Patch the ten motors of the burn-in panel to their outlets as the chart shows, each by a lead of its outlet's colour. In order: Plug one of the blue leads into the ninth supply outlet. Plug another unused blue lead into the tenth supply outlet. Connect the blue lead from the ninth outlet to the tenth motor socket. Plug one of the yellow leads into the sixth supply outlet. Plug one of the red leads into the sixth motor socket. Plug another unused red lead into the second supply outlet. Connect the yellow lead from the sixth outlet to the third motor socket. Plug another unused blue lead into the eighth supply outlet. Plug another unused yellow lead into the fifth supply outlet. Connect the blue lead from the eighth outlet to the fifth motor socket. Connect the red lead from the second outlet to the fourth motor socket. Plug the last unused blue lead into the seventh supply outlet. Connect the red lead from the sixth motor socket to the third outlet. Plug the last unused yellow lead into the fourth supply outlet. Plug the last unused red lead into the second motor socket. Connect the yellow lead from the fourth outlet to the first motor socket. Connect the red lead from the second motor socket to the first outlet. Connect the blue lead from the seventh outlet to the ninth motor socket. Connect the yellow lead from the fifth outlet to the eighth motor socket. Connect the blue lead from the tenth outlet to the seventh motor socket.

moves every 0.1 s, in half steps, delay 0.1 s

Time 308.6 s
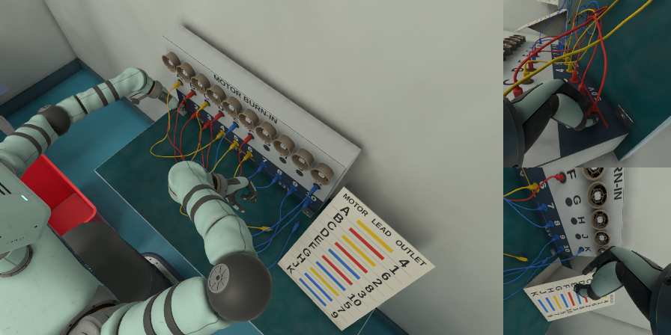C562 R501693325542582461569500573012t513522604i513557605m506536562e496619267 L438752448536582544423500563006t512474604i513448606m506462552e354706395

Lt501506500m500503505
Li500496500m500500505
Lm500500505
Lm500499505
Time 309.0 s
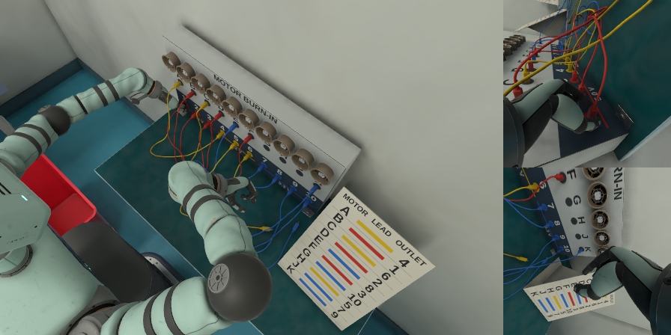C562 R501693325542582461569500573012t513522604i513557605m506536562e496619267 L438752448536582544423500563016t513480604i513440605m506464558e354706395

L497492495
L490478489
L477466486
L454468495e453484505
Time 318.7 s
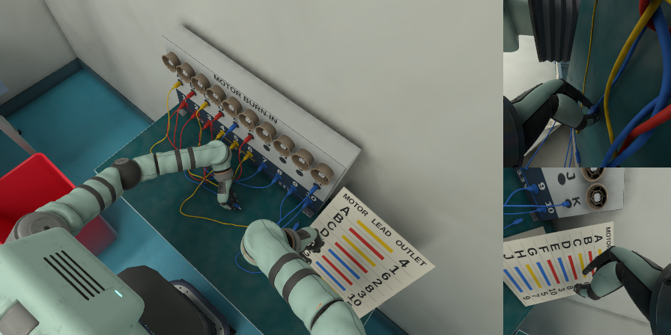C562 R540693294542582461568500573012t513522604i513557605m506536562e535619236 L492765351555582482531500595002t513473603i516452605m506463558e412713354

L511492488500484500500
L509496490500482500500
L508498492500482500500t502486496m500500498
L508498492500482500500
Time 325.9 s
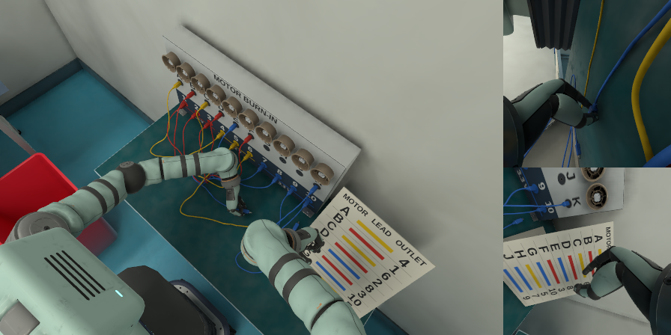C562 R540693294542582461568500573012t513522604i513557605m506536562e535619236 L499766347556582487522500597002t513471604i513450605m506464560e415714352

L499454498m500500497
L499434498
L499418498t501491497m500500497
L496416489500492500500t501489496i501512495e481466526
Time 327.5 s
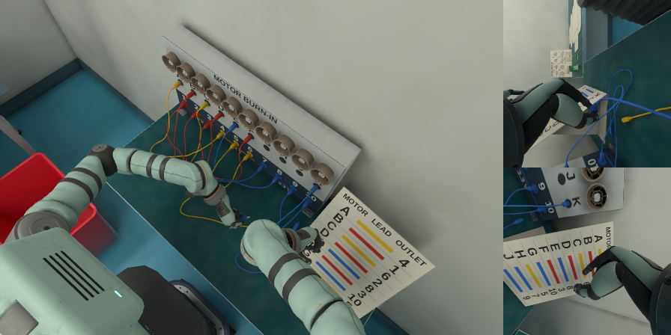C562 R540693294542582461568500573012t513522604i513557605m506536562e535619236 L497731328555582516466504594002t513471604i514451605m506463553e398706362

L529482509491478496500
L533484518491478496500
L536484521491478494500
L538484523492478492500t502488496i502511496
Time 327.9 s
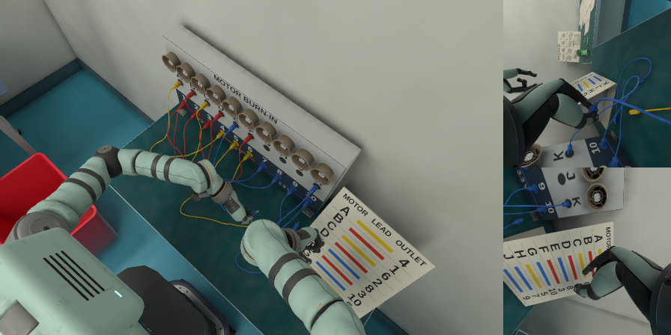C562 R540693294542582461568500573012t513522604i513557605m506536562e535619236 L505728331554582520451512586002t513471604i513451605m506463553e402706361

L540484524492480492500t502486495i502513495
L539484526492480492500t502484494i502516494
L539484526492480492500t503482493i503518493
L539486526492478492500t503480492i504519492
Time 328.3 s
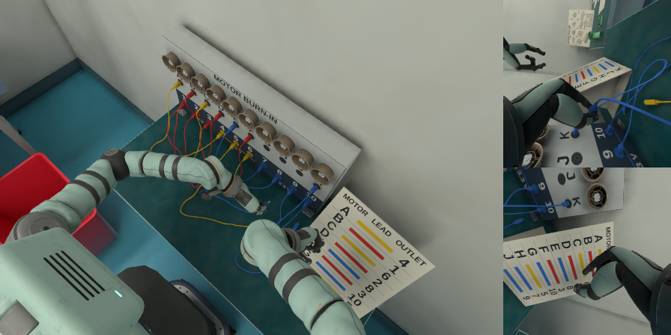C562 R540693294542582461568500573012t513522604i513557605m506536562e535619236 L514725337555580522439521577002t513471604i513451605m506463553e406708359

L538486523492478490500t503478491i502520490
L534486520494482490500
L528488519494484492500t505478491
L516492510497490495500
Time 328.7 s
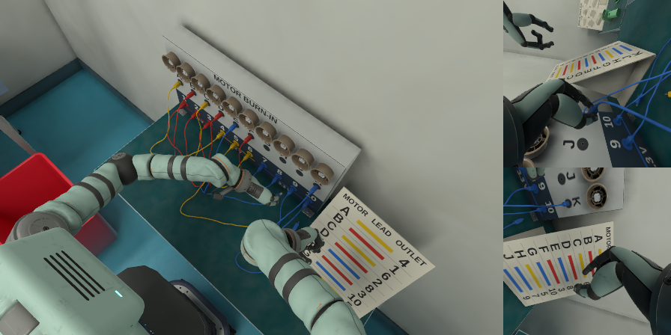C562 R540693294542582461568500573012t513522604i513557605m506536562e535619236 L522722342557579525430529565001t511471604i516452605m506463553e411709357

L503494503t507480492i501518492
Lt506486495i499511495
L499496498t506490497i499507498
hold
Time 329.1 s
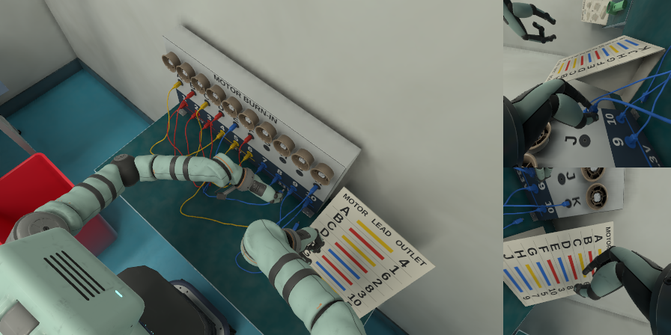C562 R540693294542582461568500573012t513522604i513557605m506536562e535619236 L524722344557578526429531563002t513471604i513451605m506463553e413710356

Lt502490497i501508497
hold
hold
hold
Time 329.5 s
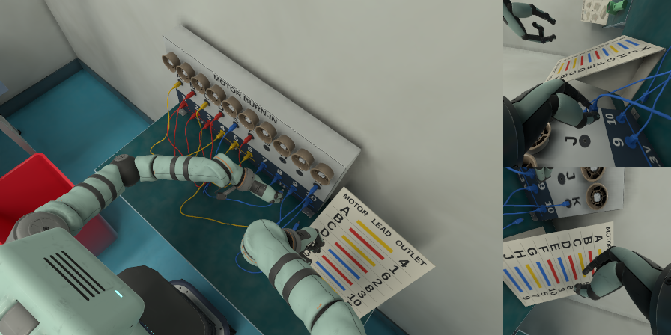C562 R540693294542582461568500573012t513522604i513557605m506536562e535619236 L524722343557578526429531563002t515471604i513450605m506463553e413710356

hold
hold
Lt500490497
hold
hold
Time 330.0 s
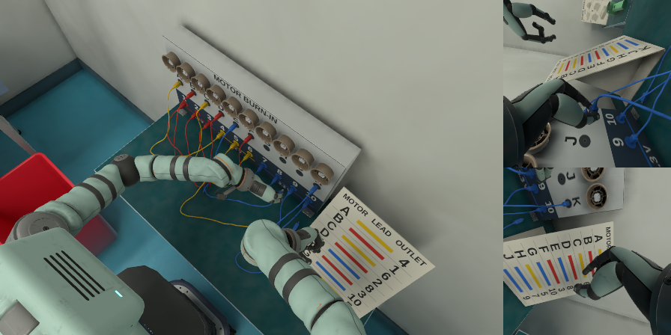C562 R540693294542582461568500573012t513522604i513557605m506536562e535619236 L524722343557578526429531563002t515471604i513450605m506463553e413710356

hold
hold
hold
hold
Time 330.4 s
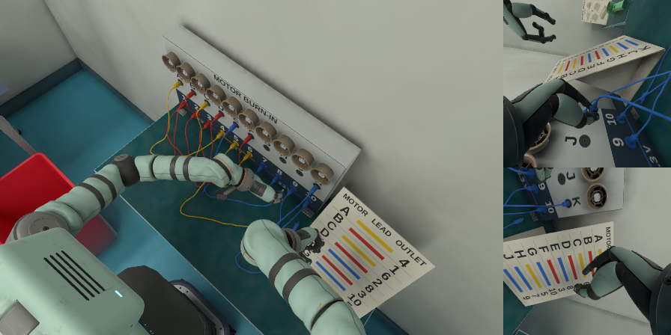C562 R540693294542582461568500573012t513522604i513557605m506536562e535619236 L524722343557578526429531563002t514471604i513450605m506463553e413710356

hold
hold
hold
Lt500490497
L501498502
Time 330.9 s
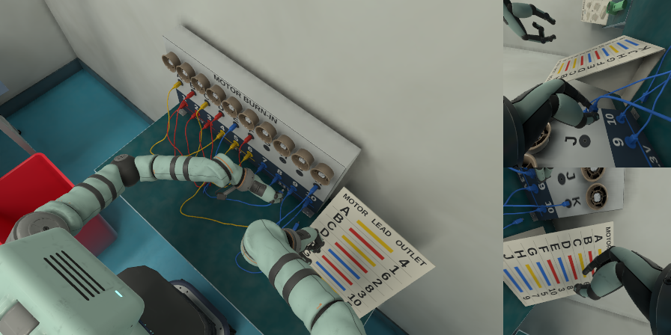C562 R540693294542582461568500573012t513522604i513557605m506536562e535619236 L524722343557578526429531563002t514471604i513450605m506463553e413710356

L513498515
L521496525
L524496528i502510497
L526498531t501487496i502512496
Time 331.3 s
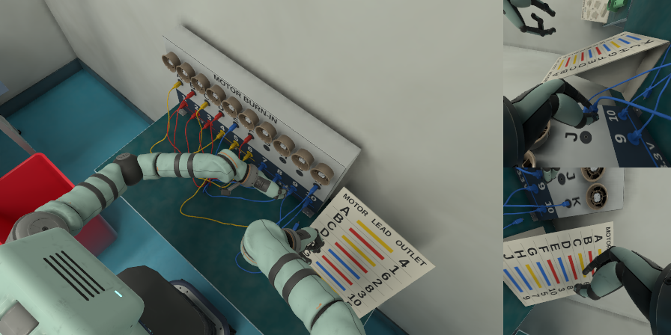C562 R540693294542582461568500573012t513522604i513557605m506536562e535619236 L527722348557578526429531563002t513471604i513450605m506463553e415708356

L526498531t501485494i502515494
L524498528t502482493i503517493
L523496526t502481492i503519492
L516496520t503479491i504521491
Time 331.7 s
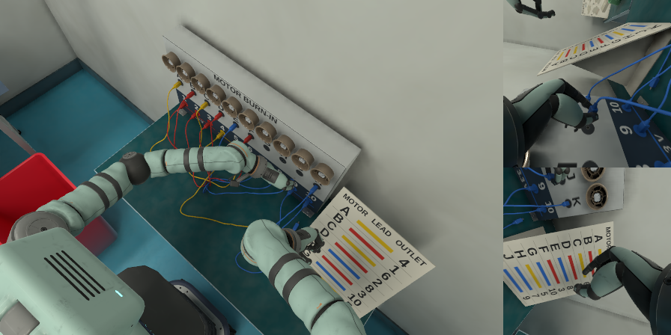C562 R540693294542582461568500573012t513522604i513557605m506536562e535619236 L534722354557578526429531563001t513470604i514451605m506463553e421705355

L506496510i500521490
L500496502t506482493i498519491
Lt508488496i500513495
Lt508492498i500508497
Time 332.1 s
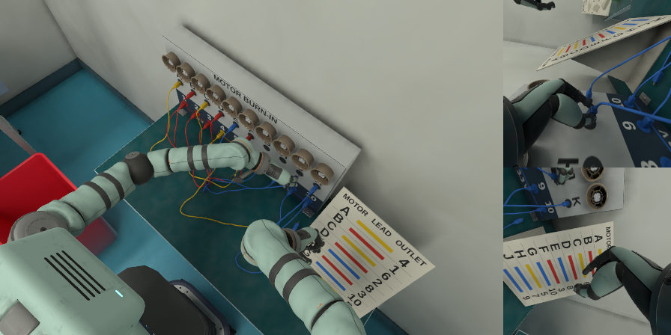C562 R540693294542582461568500573012t513522604i513557605m506536562e535619236 L535722357557578526429531563001t509470604i514451605m506463553e423704355

hold
Lt503490497
hold
hold
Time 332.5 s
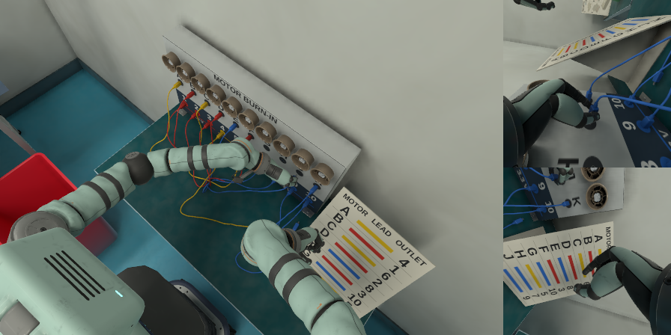C562 R540693294542582461568500573012t513522604i513557605m506536562e535619236 L535722357557578526429531563002t515471604i514451605m506463553e423704355

hold
hold
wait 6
Lt500490497
hold
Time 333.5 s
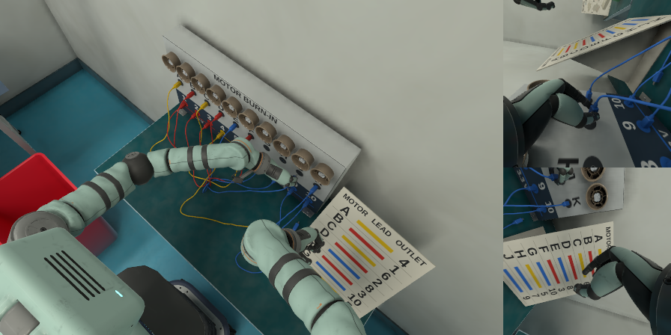C562 R540693294542582461568500573012t513522604i513557605m506536562e535619236 L535722357557578526429531563002t515471604i514451605m506463553e423704355

hold
hold
hold
hold
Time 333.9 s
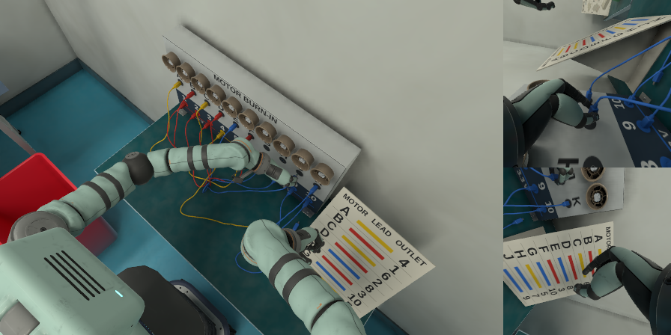C562 R540693294542582461568500573012t513522604i513557605m506536562e535619236 L535722357557578526429531563002t513471604i514451605m506463553e423704355

L504498501498500501500
L507498504497500503500
L505496503
L502496500
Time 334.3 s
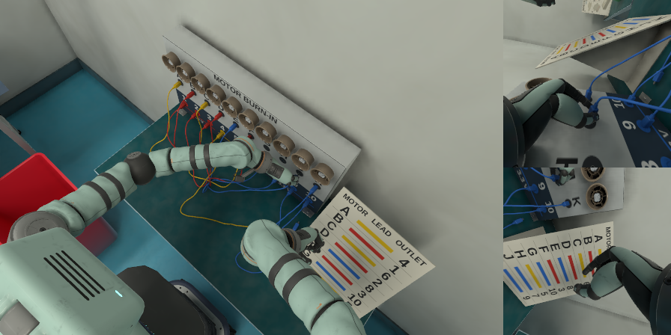C562 R540693294542582461568500573012t513522604i513557605m506536562e535619236 L537722357556579525428530563002t513471604i514451605m506463553e425703354

L501496502
L501496502
L503496503
L503496505
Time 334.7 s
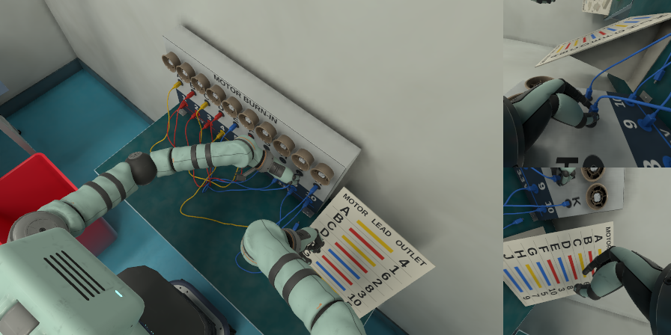C562 R540693294542582461568500573012t513522604i513557605m506536562e535619236 L537722358556579525428530563002t514471604i514451605m506463553e426703354

Lt501489496i501510496
L501498502500500500500t500486495i501512495
Lt500484494i502514494
Lt500483493i503516493
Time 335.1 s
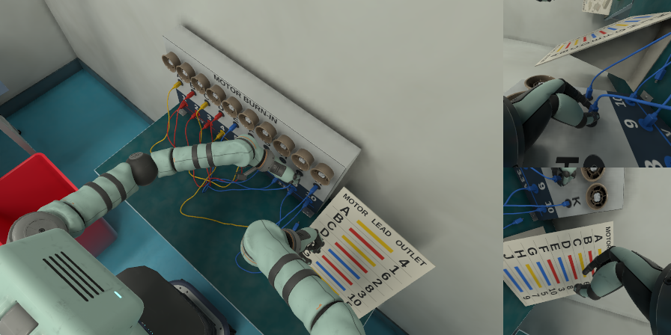C562 R540693294542582461568499573012t513522604i513557605m506536562e535619236 L538722358556579525428531563002t515471604i513451605m506463553e426702354

Lt500480492i503518492
Lt501479491i503520491
hold
hold
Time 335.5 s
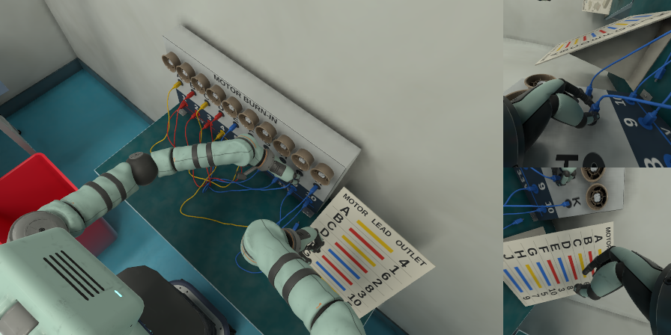C562 R540693294542582461568500573012t513522604i513557605m506536562e535619236 L538723359556579525428531563001t515471604i517451605m506463553e426702354

hold
hold
hold
hold
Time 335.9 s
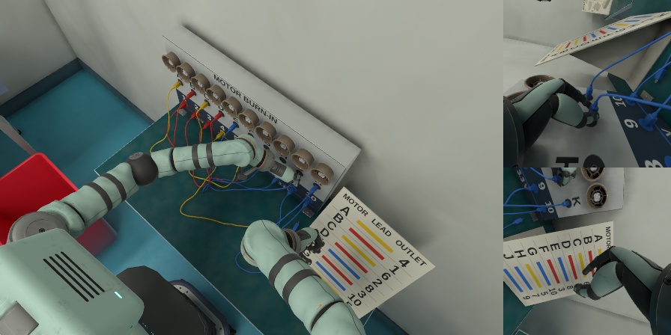C562 R540693294542582461568500573012t513522604i513557605m506536562e535619236 L538722359556579525428530563001t515470604i514451605m506463553e427702354

hold
hold
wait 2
L500494500
hold
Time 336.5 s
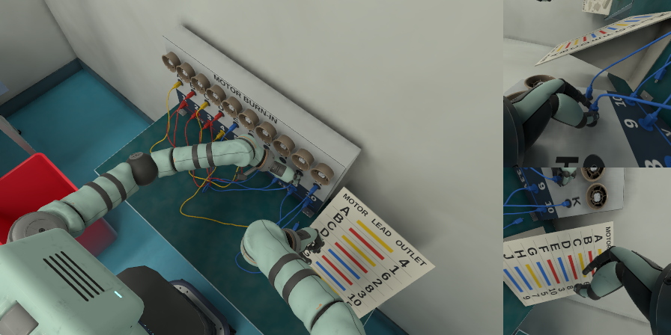C562 R540693294542582461568500573012t513522604i513557605m506536562e535619236 L538722359556579525428530563001t515470604i514451605m506463553e427702354

L500494502
hold
hold
hold
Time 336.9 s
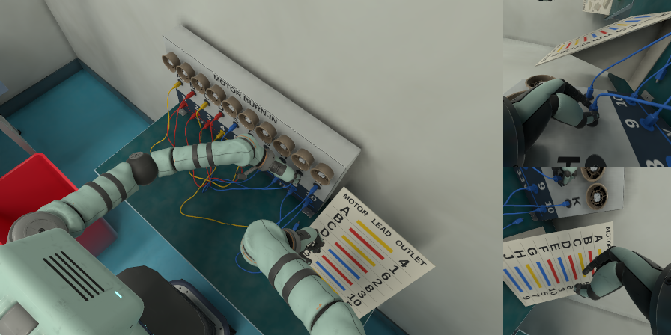C562 R540693294542582461568500573012t513522604i513557605m506536562e535619236 L538722359556579525428531563001t515470604i514451605m506463553e427702354

L499498504t500475488i504525487
L500498508t500474487
L500500510i504526486
L500502510
hold
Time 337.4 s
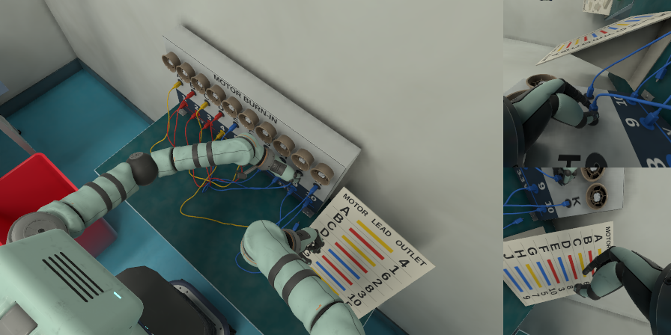C562 R540693294542582461568499573012t513522604i513557605m506536562e535619236 L538722359556579525429531563000t515470604i514451605m506463553e427702354

hold
hold
L504500511
L505500514
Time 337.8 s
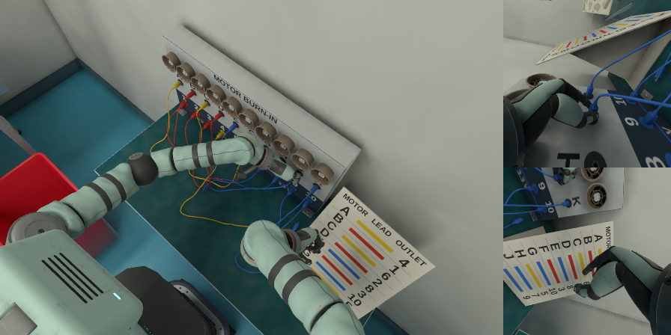C562 R540693294542582461568499573012t513522604i513557605m506536562e535620236 L538722360556579525429531563000t515470604i515451605m506463553e427702353

L507500514
L507500514
hold
L502500511
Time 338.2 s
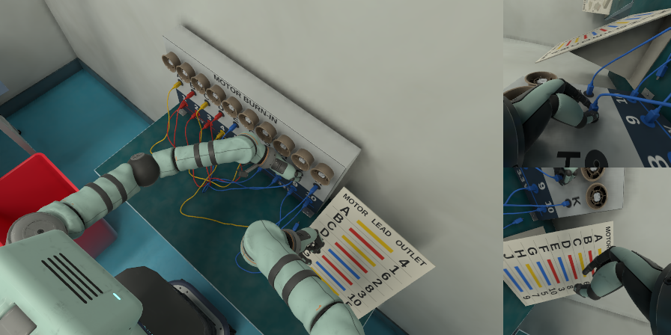C562 R540693294542582461568499573012t513522604i513557605m506536562e535620236 L539722361556579524429531563000t515470604i515451605m506463553e428701353

L498498501
L493498494
L493498494t502474488
hold
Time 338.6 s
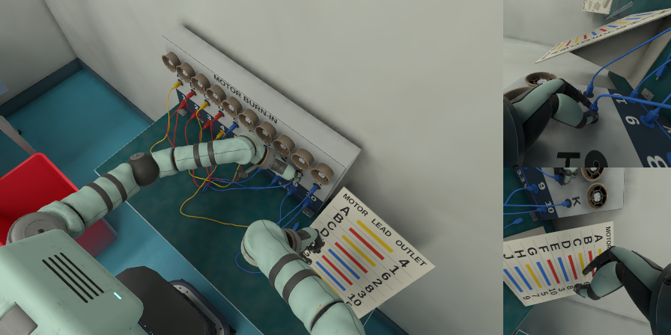C562 R540694294542582461568500573012t513522604i513557605m506536562e535620236 L539722360556579525428530563000t514470604i514451605m506463553e427702353

hold
Lt503480492i503521491
Lt501493498i501507498
Lt500501500i500499500
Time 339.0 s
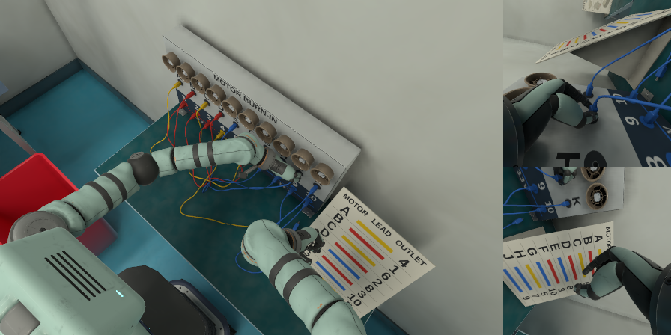C562 R540693294542582461568500573012t513522604i513557605m506536562e535619236 L538722360556579525428530563001t513470604i514450605m506463553e427702354

hold
Lt500502499i500499499
Lt500502500i500499500
Lt500506500i500496500m500500501
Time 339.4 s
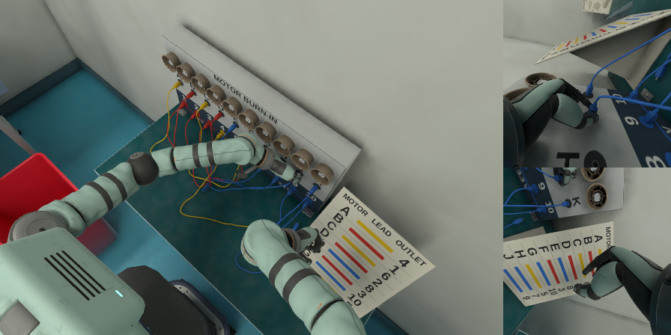C562 R540693294542582461568500573012t513522604i513557605m506536562e535619236 L538722360556579525428530563004t513472604i514448605m506463553e427702354

Li499495500m500501505
Li499497500m500502506
Lm500501506
L497492497m499500505
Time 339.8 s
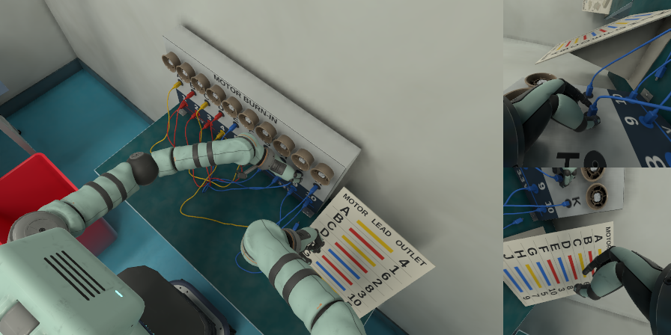C562 R540693294542582461568500573012t513522604i513557605m506536562e535619236 L538722360556579525428530563011t513477604i513443605m506464558e427702354

L486478490m499499503
L471468483500502500500
L459476466503508503500m500499501
L454492450507514506500
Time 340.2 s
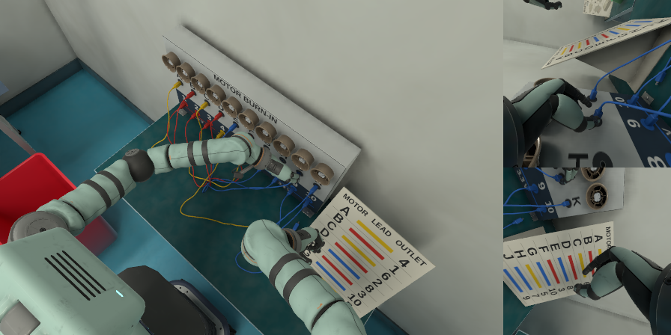C562 R540693294542582461568500573012t513522604i513557605m506536562e535619236 L534718357556579525429530564012t513478604i513443605m505464562e424701356

L455514446510522509500
L459530447514528511500
L461538448513530513500
L463540448516532512500
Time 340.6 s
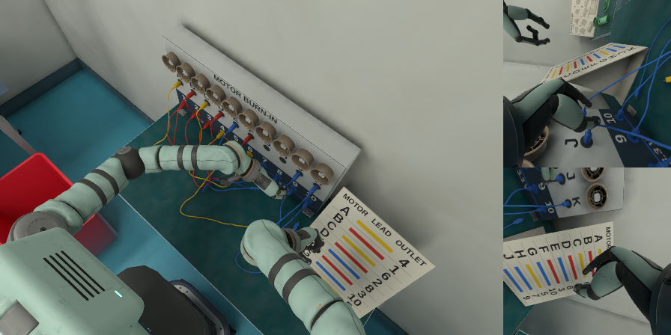C562 R540693294542582461568500573012t513522604i513557605m506536562e535619235 L525723346554581523439519577012t513478604i513443605m505463562e417703358

L464540452516534510500
L467542455515534508500
L474544463513534507500
L480544471509534504500
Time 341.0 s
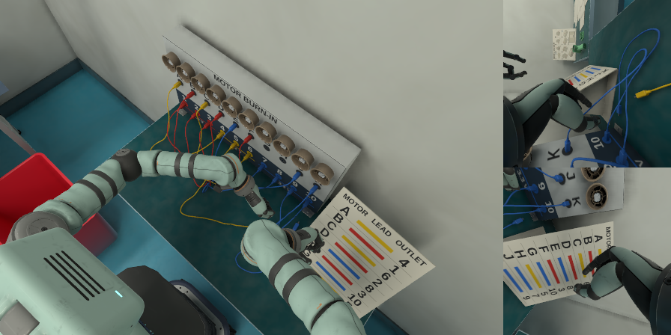C562 R540693294542582461568500573012t513522604i513557605m506536562e535619236 L518733336554582519460505591012t513478604i513443605m505463562e415705358

L488546481506536501500
L495548488504536501500
L501546496504536501500
L504546499502536500500
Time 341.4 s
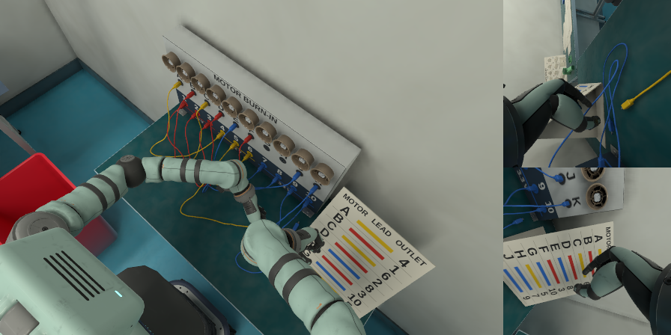C562 R540693294542582461568500573012t513522604i513557605m506536562e535619236 L516744332557582508486500599012t513478604i513443605m505463562e417709355

L504554501500534502500
L504560501500530502500
L501556496502516500500
L498546491
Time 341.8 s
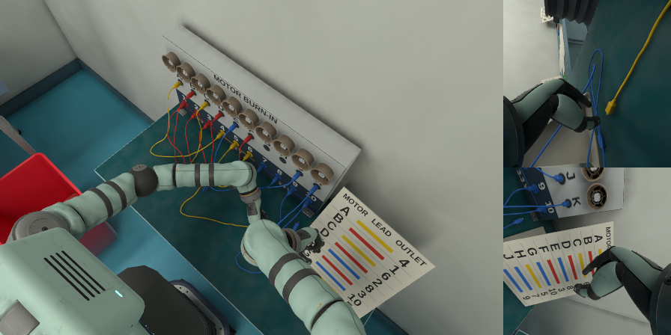C562 R540693294542582461568500573012t513522604i513557605m506536562e535619236 L517756332557582493510501599012t513478604i513443605m505463562e425712349

L497524495
L497504497
L496498499500500500500
hold
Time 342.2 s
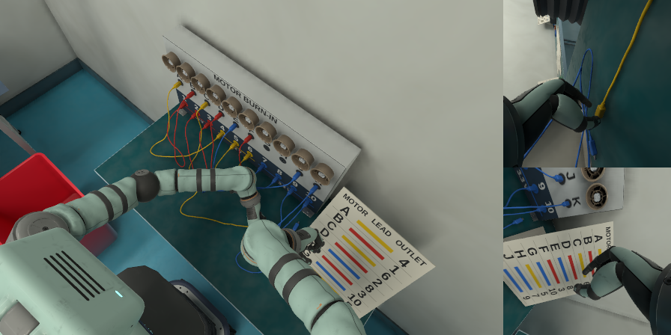C562 R540693294542582461568500573012t513522604i513557605m506536562e535619236 L517762331557582494511500599012t513478604i513443605m505463562e426714346

hold
hold
L500504498
L500514498
L500516498
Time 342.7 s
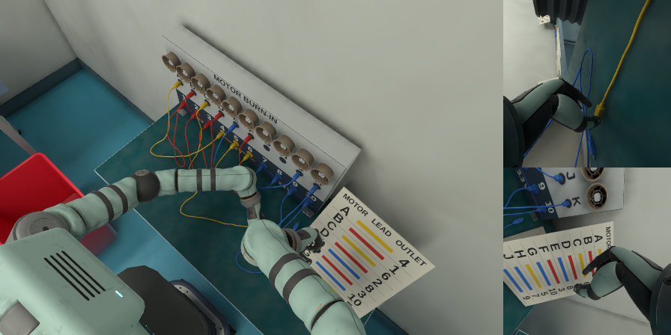C562 R540693294542582461568500573012t513522604i513557605m506536562e535619236 L517762331557582494511500599012t513478604i513443605m505463562e426714346

L500514498
L499506498
hold
L498498500
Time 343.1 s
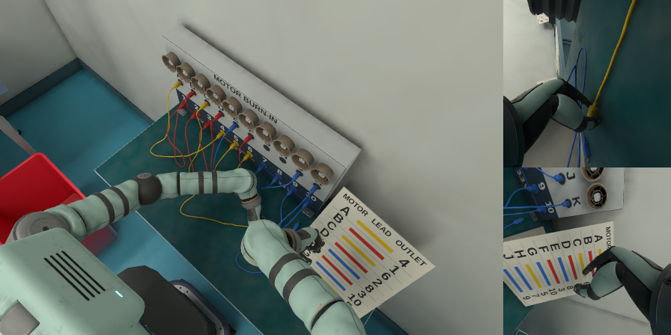C562 R540693294542582461568500573012t513522604i513557605m506536562e535619236 L518766331557582494511500599012t513478604i513443605m505463562e427715344

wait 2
L498496500t500499501i500503500
Lt500497501i500505500
Lt500496500i500505500
L499496498t500494500i500505500
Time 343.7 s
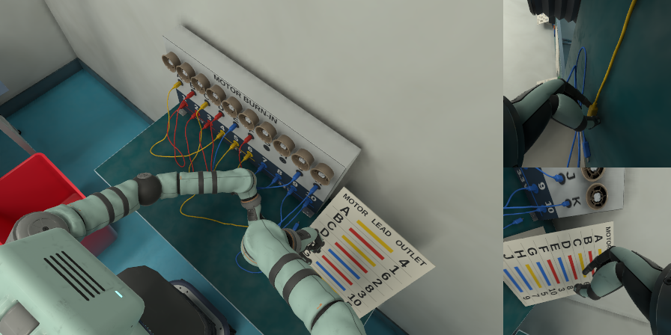C562 R540693294542582461568500573012t513522604i513557605m506536562e535619236 L518766331557582494511500599010t512477605i513445605m505463562e428715344

Lt500494500i500505500
Li501506500
Lt500498499i500504499
Lt501491497i502509497m500500499
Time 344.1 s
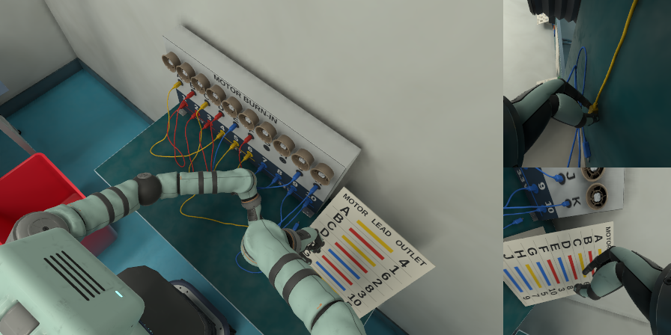C562 R540693294542582461568500573012t513522604i513557605m506536562e535619236 L518766331557582494511500599004t512473605i513450606m505463562e428715344

L498494500t502485494i503515493m500500497
L498476501t503478491i504521490
L499456504t503478491m500500497
L499432504t503478491i504521490m500500497
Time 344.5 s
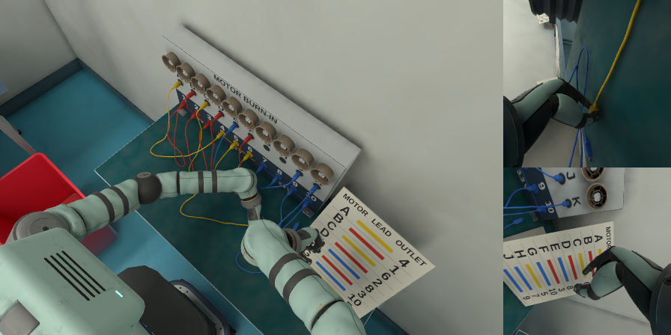C562 R540693294542582461568500573012t513522604i513557605m506536562e535619236 L518764331557582494511500599001t513471604i514452605m505463560e427715345

L497412503500498498500
L491408502500490500500i504521490m500500497
L485416503500480500500
L480438508500474500500e461478534
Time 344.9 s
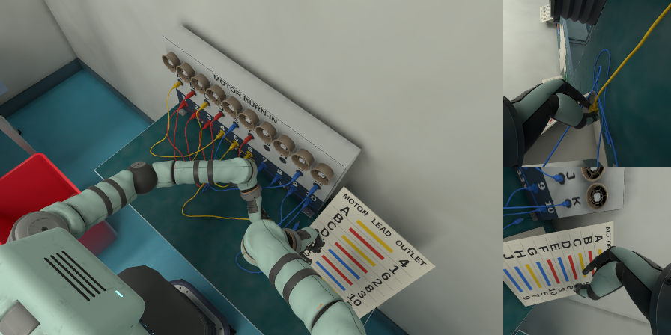C562 R540693294542582461568500573012t513522604i513557605m506536562e535619236 L517747332557582497507499600001t513471604i513452605m505463557e424709351

L477458509498470500500m500500498
L479466509498468500500
L483468512498466500500
L488470518494468499500m500499498
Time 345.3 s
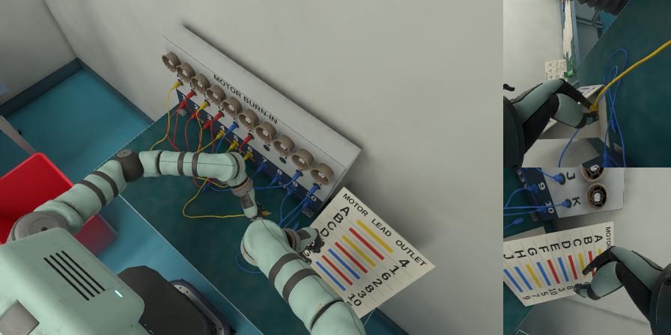C562 R540693294542582461568500573012t513522604i513557605m506536562e535619236 L513736335556582510484499599001t513471604i514452605m505463554e415705358

L493470523493470496500
L497472528493470496500
L503474531491472496500
L507474539489474493500
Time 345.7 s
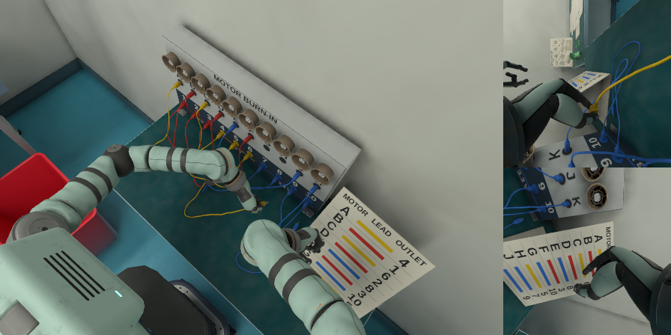C562 R540693294542582461568500573012t513522604i513557605m506536562e535619236 L511730340554582519461504592002t513471604i514452605m505462553e409704361

L513474542487474493500
L515476543488476491500
L517476543488476489500
L517476543488476489500
